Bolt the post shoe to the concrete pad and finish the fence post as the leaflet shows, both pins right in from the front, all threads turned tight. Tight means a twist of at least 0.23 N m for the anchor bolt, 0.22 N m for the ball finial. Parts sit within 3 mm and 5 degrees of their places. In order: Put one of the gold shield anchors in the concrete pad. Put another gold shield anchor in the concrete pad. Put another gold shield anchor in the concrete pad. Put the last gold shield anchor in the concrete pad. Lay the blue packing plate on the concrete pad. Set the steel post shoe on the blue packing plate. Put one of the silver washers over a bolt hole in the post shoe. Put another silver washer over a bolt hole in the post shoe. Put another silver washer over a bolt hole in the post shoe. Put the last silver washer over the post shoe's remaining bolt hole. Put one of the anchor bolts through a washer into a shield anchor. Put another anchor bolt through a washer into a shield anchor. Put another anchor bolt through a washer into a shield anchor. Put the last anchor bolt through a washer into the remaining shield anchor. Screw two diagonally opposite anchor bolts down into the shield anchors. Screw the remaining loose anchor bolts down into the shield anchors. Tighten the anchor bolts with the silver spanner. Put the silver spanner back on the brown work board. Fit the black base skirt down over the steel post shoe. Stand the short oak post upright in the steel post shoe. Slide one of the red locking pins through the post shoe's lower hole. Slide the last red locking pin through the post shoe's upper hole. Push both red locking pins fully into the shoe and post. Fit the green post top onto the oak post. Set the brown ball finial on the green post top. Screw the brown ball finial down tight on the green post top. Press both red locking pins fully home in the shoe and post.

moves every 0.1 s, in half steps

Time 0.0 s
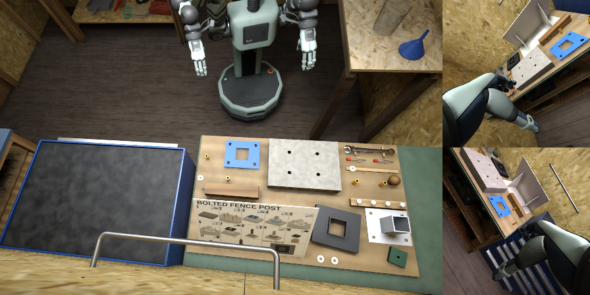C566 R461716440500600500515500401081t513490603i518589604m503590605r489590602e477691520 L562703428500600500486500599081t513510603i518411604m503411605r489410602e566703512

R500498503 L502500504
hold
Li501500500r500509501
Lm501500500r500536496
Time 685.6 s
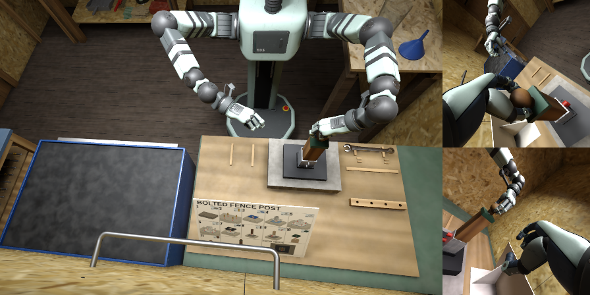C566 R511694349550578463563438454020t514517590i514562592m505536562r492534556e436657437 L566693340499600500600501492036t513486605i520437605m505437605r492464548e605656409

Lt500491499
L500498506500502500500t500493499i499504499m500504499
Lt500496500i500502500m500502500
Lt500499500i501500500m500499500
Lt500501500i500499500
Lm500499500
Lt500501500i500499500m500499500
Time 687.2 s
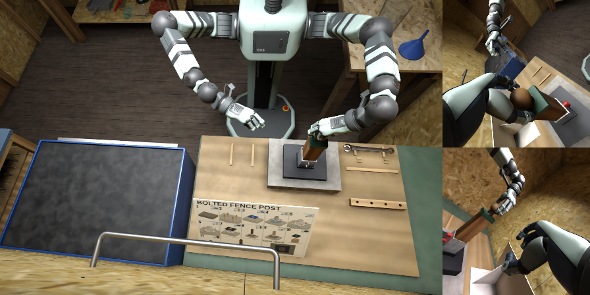C566 R511694349550578463563438454020t514517590i514562592m505536562r492534556e436657437 L565693340499600500600501499054t513494605i520428605m505428606r492466555e606654410

L503496505501410498500r500500501
L502496507501406498500e521454558
L500498506498406499500
L502502501498406499500
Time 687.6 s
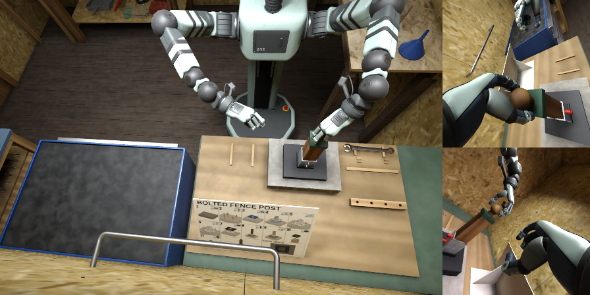C566 R511693350550578463563438454020t514517590i514562592m505536562r492534556e436657437 L566693341499600501577500564053t513493605i520428605m505428606r492466555e611643423

L498500499500404500500
L499498502501404498500e453476515
L499498502500406497500
L499498502498406499500
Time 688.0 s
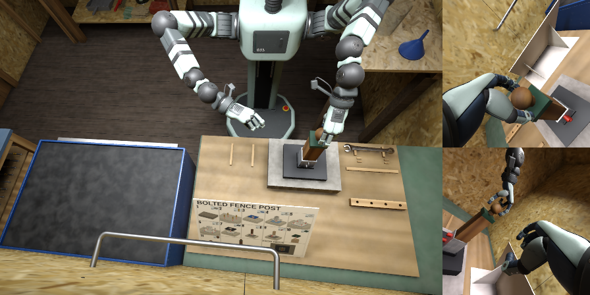C566 R511694350550578463563438454020t514517590i514562592m505536562r492534556e436657437 L566693341499600501515499599053t513493605i520428605m505428606r492466556e602637428

L499498502500406500500
L500500503501406498500
L500500503501404498500
L502500501501404498500
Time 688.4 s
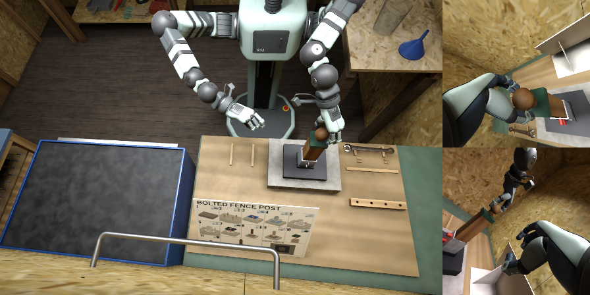C566 R511693350550578463563438454020t514517590i514562592m505536562r492534556e436657437 L566693341499600500453499588053t513493605i520428605m505428606r492466556e579638425

L497500503500430500500e391550470
L495500503
L503498505500494500500
Lt500502500
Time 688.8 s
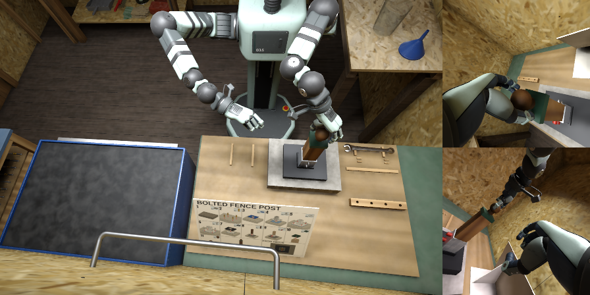C566 R511694349550578463563438454020t514517590i514562592m505536562r492534556e436657437 L565693341499600500422499562053t513493605i520428605m505428606r492466556e565644421

Lt500499500i500503500m500504500
Lt500495500i500507500m500505500
Lt500491500i500504500m500505500
Lt500492500i500505500m500506500
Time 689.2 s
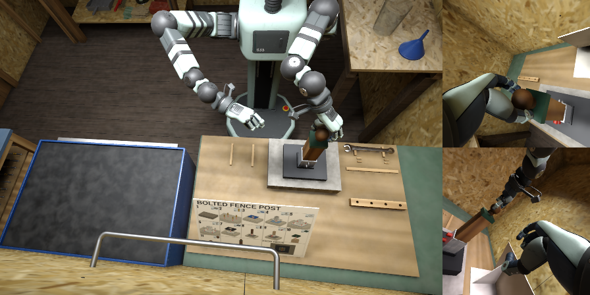C566 R511694350550578463563438454020t514517590i514562592m505536562r492534556e436657437 L565693341499600500422499562044t513489605i520433606m505432606r492466556e565644421

Lt500497500i500505500m500505500
Lt500497499i500503500m500503499
Lt501482496i499508498m500508497r500500498
Lt503468490i499515497m500514495
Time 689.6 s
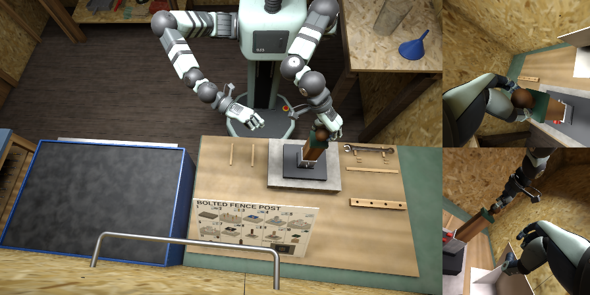C566 R511693350550578463563438454020t514517590i514562592m505536562r492534556e436657437 L565693341499600500422499562037t513486605i520436605m505437605r492466555e565644421

L504500501500528500500t503468489i499516496m500514495r500500497
L506498502500570500500t502470490i499518496m500516495
L505498504499598502500t502475493i498515497m500514496r500500498
L505498504497606503500t501480496i498512498m500511498r500500498
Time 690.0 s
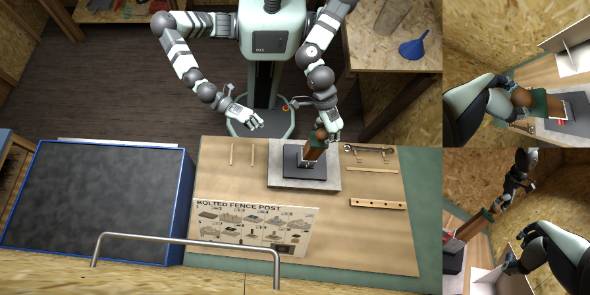C566 R511693350550578463563438454020t514517590i514562592m505536562r492534556e436657437 L566693341500600501456499590035t513485604i520437605m505437605r492466552e583637427

L502498504499606502500t500485497i499509498m500508498r500500498
L499498502499604502500t499489498i499507499m500506499r500500498
L499498502499606502500t499492498i499505499m500504499r500500498
L500498503500608500500t499494499i499504500m500503500r500499498
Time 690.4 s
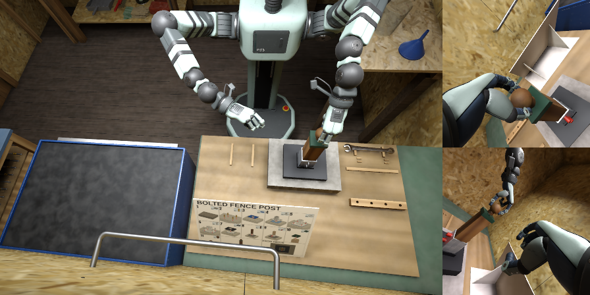C566 R511694349550578463563438454020t514517590i514562592m505536562r492534556e436657437 L565693341499600500534500594037t514486604i520437605m505437605r492466550e605637429

L503498503500606500500t499495500m500502500
L503496503500606503500t499490499i500506499m500504499r500499499
L502498501502606501500t499487498i500507499m500506498r500499499
L502498501500606500500t500488498
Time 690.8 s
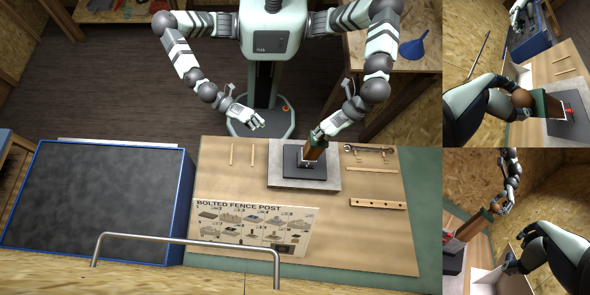C566 R511693350550578463563438454020t514517590i514562592m505536562r492534556e436657437 L566693341499600501592500540037t513486605i520437605m505437605r492465548e610646419

L502498504499576502500t500494500i499503500m500502500
L502498504500534500500t500501500i499500500m500499500r500501501
L500498506500502500500i500499500
L502498507500486500500t500501500i500499500m500499500
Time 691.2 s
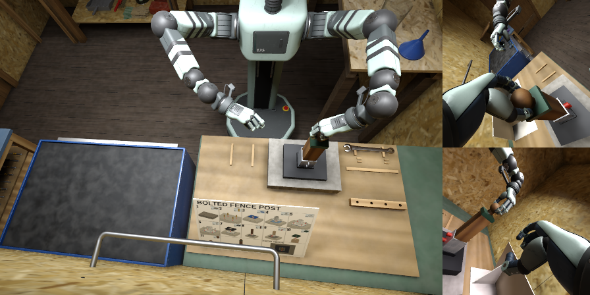C566 R511694349550578463563438454020t514517590i514562592m505536562r492534556e436657437 L566693341499600500600501508040t513488605i520435606m505436606r492465548e608652412

L502498504500458500500t500501500i500499500m500499500
L500498503501424498500t500502500i500498500m500498500
L500498503501404498500t500505500i500495500m500494500
L500498503500400500500t500506500i500493500m500491500r500501503e499462547
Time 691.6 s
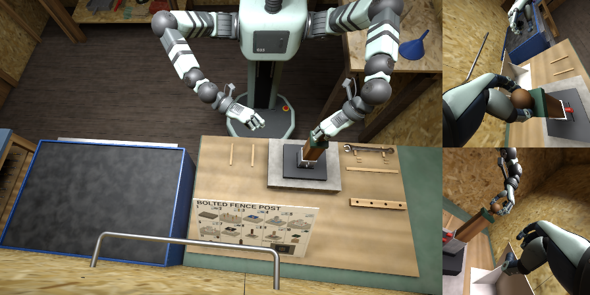C566 R511694349550578463563438454020t514517590i514562592m505536562r492534556e436657437 L566693341499600501588500547043t513489605i520433606m505434606r492465549e610644422

L500500503500398500500t499504500m500494500r500501505
L502500501500400497500m500498500r500501505
L499498502500400497500r500500504
L499498502498400499500i500499500
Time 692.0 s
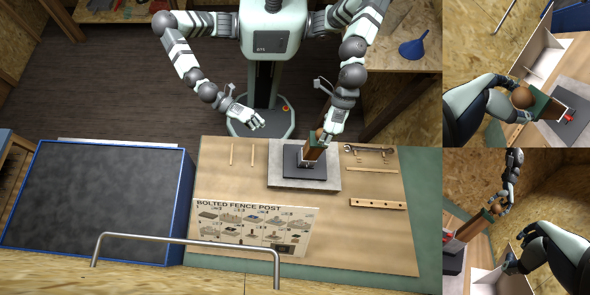C566 R511694350550578463563438454020t514517590i514562592m505536562r492534556e436657437 L566693341499600501521499598054t513494605i520427606m505427606r492467554e602636429

L499500502500400500500t500497500i500502500m500504500
L499500502500400500500t500493500i500506500m500507500
L499500502501400498500t500490500i500509500m500505500
L502500501501398498500t500497500i500503500m500506500
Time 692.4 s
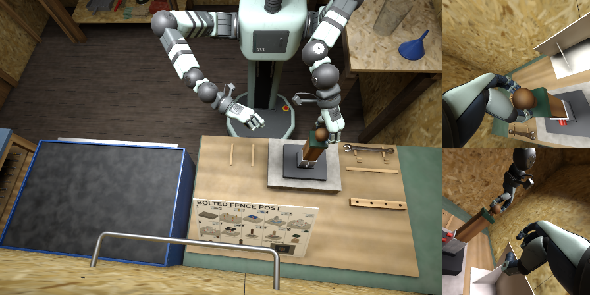C566 R511693350550578463563438454020t514517590i514562592m505536562r492534556e436657437 L566693341499600500447499585043t512489605i520433606m505433606r492466555e579637426

L497500503500424500500t500503500i500504500
L493500502t501496499i500503499m500503499
L503502503502522501500t502480496i499511498m500508497r500500498
L509500505500570500500t503465489i498517495m499515494
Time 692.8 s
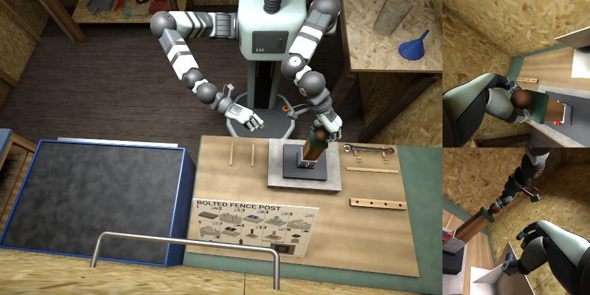C566 R510694349550578463563438454020t514517590i514562592m505536562r492534556e436657437 L565693340499600500427499569037t513487604i520437605m505437605r492466555e569642423

L508498507500596500500t503461485i498520494m499519493r500500497
L502496504499604502500t502467489i498517496m500516495
L499496502499606502500t501471492i499516497m501514496r500500498
L499496502499606502500t499478494i499513498m501511497r500500498
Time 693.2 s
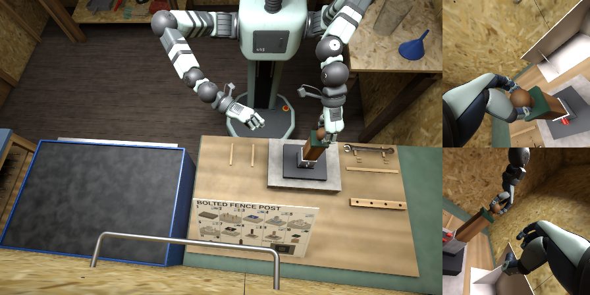C566 R511693350550578463563438454020t514517590i514562592m505536562r492534556e436657437 L566693341499600500495500600035t514485604i520438605m505437605r492466552e595635429

L502496501499606502500t498484496i499509498m500508498r500500498
L502496501499606502500t498488498i499507499m500506499r500500498
L502496501500608500500t498492499i499505499m500504499r500500498
L500496503500608500500t499493499i500504499m500503499r500499498
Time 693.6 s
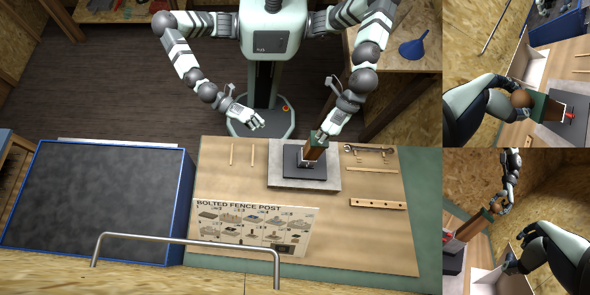C566 R511693350550578463563438454020t514517590i514562592m505536562r492534556e436657437 L565693341500600500568500573037t512487604i520438605m505437605r492466549e609641425

L502496501499606502500t499495499i500503499r500499499
L502496501499606502500i500503500m500502500r500499500
L503496503500580500500t499491499i499505499m500505499
L502498504500536500500t499486498i499508499m500507498
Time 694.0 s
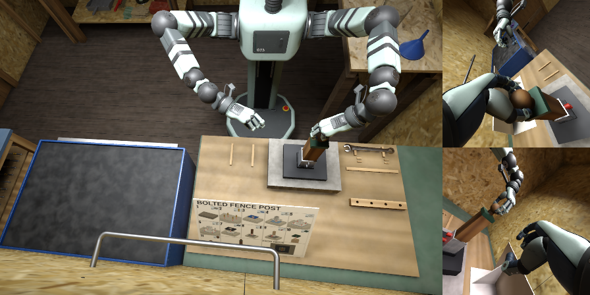C566 R511694349550578463563438454020t514517590i514562592m505536562r492534556e436657437 L566693340499600500599501511037t512487604i520437605m505437605r492465548e608651413

L502498507t500483497i499509498m500509497r500499500
Lr500499499
Lt500485498m500508498
Lt500486498i499507499m500507498
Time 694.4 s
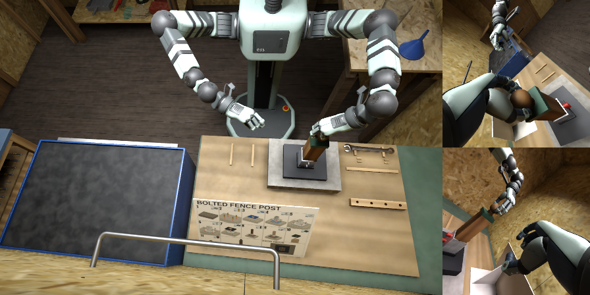C566 R511693350550578463563438454020t514517590i514562592m505536562r492534556e436657437 L566693341499600500600501507036t512486604i521438605m505437605r492464548e608652412

Lt500490499i499505499m500505499
Lt500497500i500502500m500502500
L500496503500498500500t500501500i500499500m500499500
L500498503500490500500
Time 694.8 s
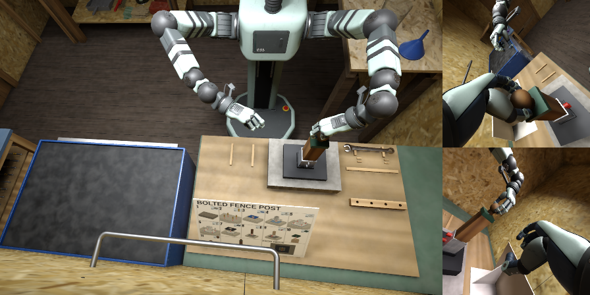C566 R511693350550578463563438454020t514517590i514562592m505536562r492534556e436657437 L566693341499600501600501507038t512488605i521437605m505436606r492464548e608652412

L500498503500474500500i500499500
L502498504500442500500t500501500i500499500m500499500
L499498504500412500500t500503500i500497500m500497500e515458553
L500498506501400498500t500507500i499492500m500493500r500501503
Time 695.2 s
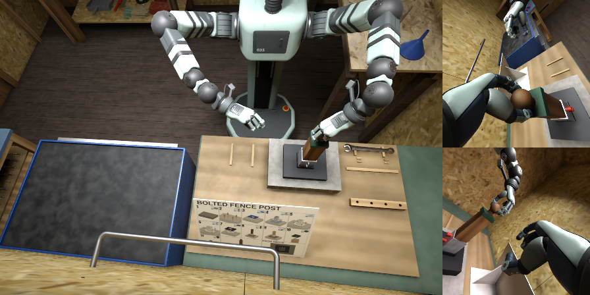C566 R511694349550578463563438454020t514517590i514562592m505536562r492534556e436657437 L566693340499600501592501538041t512489605i521435605m505435605r492464548e611645420

L502498504501398498500t501505500m500493500r500502505
L500500500498400499500r500502505
L500500500498400499500t501500500i500499500r500501504
L499500502501400498500r500500503
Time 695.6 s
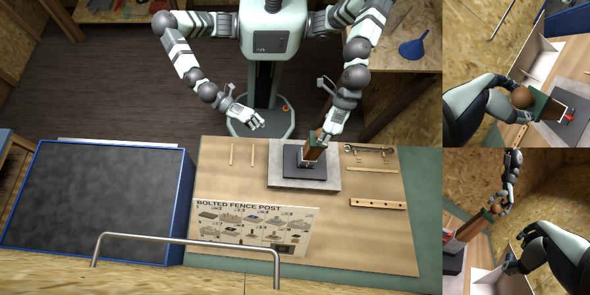C566 R511693350550578463563438454020t514517590i514562592m505536562r492534556e436657437 L566693341499600501530500595053t513494605i520428605m505428605r492466553e605637429

L499498502501400498500t500498500i500502500m500502500
L499498502498400499500t500495500i500505500m500505500
L499500502500400500500r500500501
L500500503501400498500t500496500i500505500m500505500
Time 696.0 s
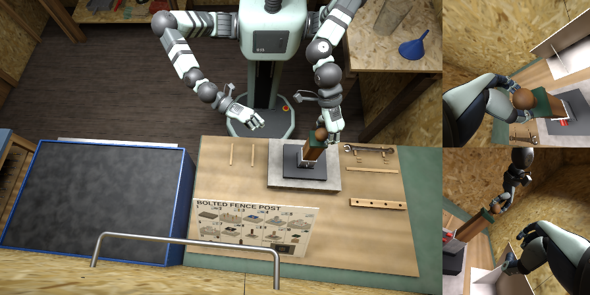C566 R511693350550578463563438454020t514517590i514562592m505536562r492534556e436657437 L566693341499600500464500593047t513491605i520431605m505431605r492466555e582636427

L500500503501410498500t500501500i500505500m500505500
L495500503500448500500t500499500i500501500m500501500
L497502503500494500500t501487498i499505499m500505498r500500499
L507500504502546501500t502471493i499513497m500512496r500500497
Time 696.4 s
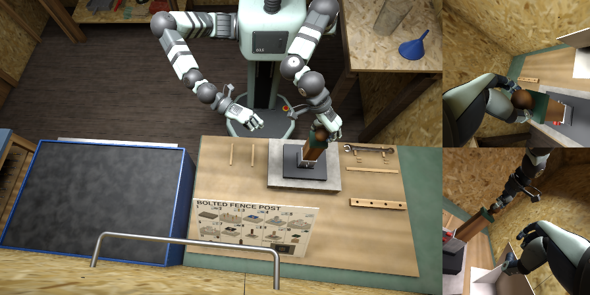C566 R510694349550578463563438454020t514517590i514562592m505536562r492534556e436657437 L565693341500600500424500565039t513488604i520436605m505436605r492466555e566643422

L509498505502586501500t504459485i498520495m500519493
L503498505499604502500t503462486r500500498e632466527
L500496503499608502500t502465487r500500498
L500498500499606502500t500472491i499515497m499515496r500500498
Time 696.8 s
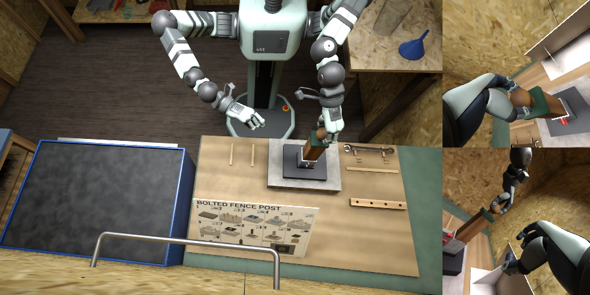C566 R512693350550578463563438454020t514517590i514562592m505536562r492534556e436657437 L566693341500600501484499599035t514484604i520437605m505437604r492466552e593636428

L500498500499608502500t499479495i499511498m499511498r500500498
L500496503500608503500t499485497i499508499m500508499r500500498
L500496503500606503500t499490498i499506499m501507499r500500498
L502496501499608502500t498492499i499505500m501505499r500500498
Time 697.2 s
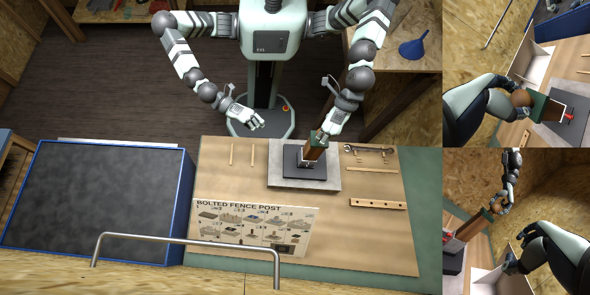C566 R511694350550578463563438454020t514517590i514562592m505536562r492534556e436657437 L565693341499600501560500580037t514485605i520436605m505436605r492466550e609640426

L502496501499608502500t498494499i499504500m500504499r500499498
L502496501499606502500t498495499r500499499
L503498503499598502500t499496499i500502499m500502499r500499500
L502498504500558500500t500499500i500501500m500501500r500500501
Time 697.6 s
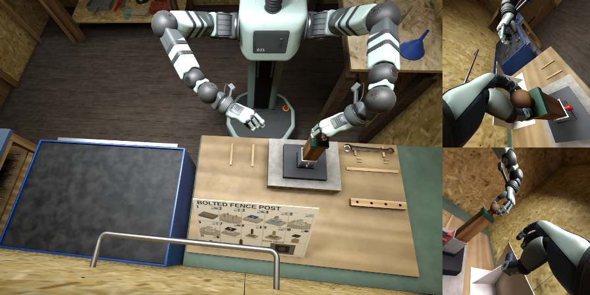C566 R511694349550578463563438454020t514517590i514562592m505536562r492534556e436657437 L566693341499600501597501524038t513487605i520437606m505436605r492465548e608651414

L502498504500518500500t500499500i500499500m500499500r500501501
L500496506500494500500t500501500
L502498507500474500500i500499500m500499500
L500498503500442500500t500501500i500499500m500499500
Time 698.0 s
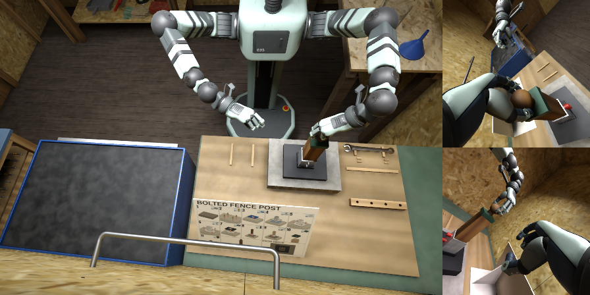C566 R511693350550578463563438454020t514517590i514562592m505536562r492534556e436657437 L566693341499600501599501517041t513488605i520435606m505435605r492466549e609650414

L502500501500412500500t500503500i500497500m500496500
L502500504500400497500t500506500i500493500m500493500r500500502
L502498504500398497500i500493500r500500504e490464542
L499498502498398499500t499503500m500497500r500500505
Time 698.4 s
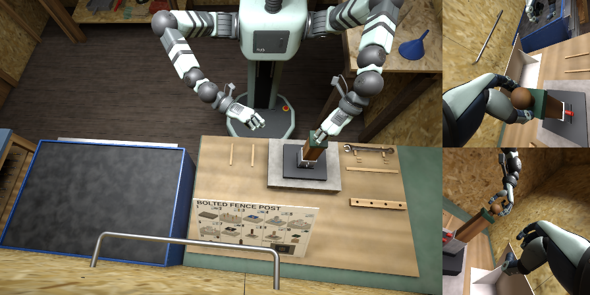C566 R511693350550578463563438454020t514517590i514562592m505536562r492534556e436657437 L566693341499600501564500577052t513493605i520429606m505428605r492466551e610641426

L500500500500400500500i500499500
L500500500500400500500r500500502
L499498502501400498500t500497500m500502500r500500502
L497498503501400498500t500494500i500504500m500505500
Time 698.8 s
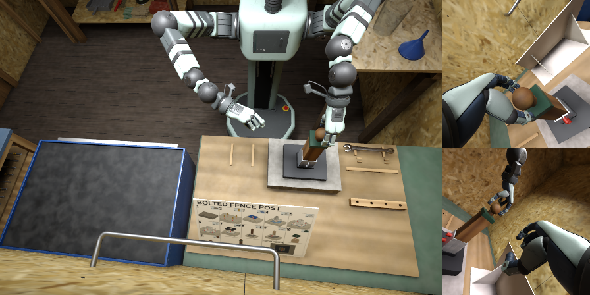C566 R511694350550578463563438454020t514517590i514562592m505536562r492534556e436657437 L566693341499600501492499600053t513493605i520427606m505428605r492466555e596636428

L497500503500400497500t500495500i500507500
L499500502501398498500t500496500i500509500m500505500
L499500502500408500500t500496500i500504500m500505500
L496502502500450500500t501500500m500501500
